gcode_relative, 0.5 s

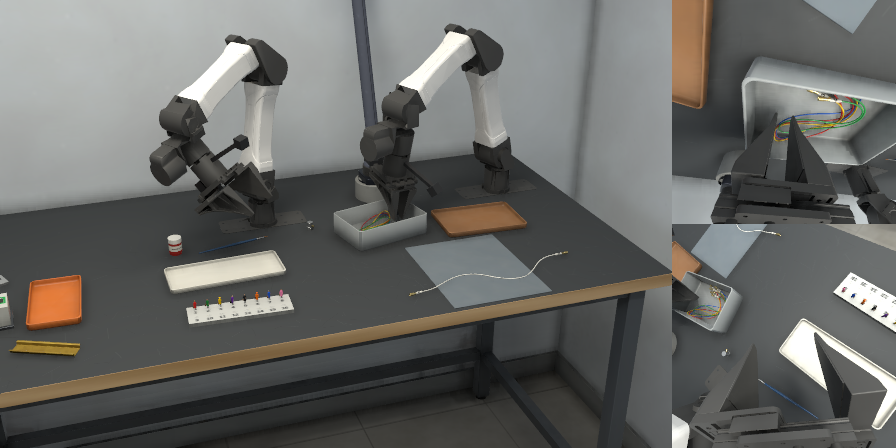R 260 -347 942, 39 54 -74, 74 -66 -9, 75. L 194 -12 835, -17 -9 -98, 23 -97 5, 18. Camera 1885 -661 1673, -87 26 -43, 29 96 -2

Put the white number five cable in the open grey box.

T2 G91 G1 X-0.7 Y7.4 Z6.7 A0.6 B1.6 C9.7 S20.2
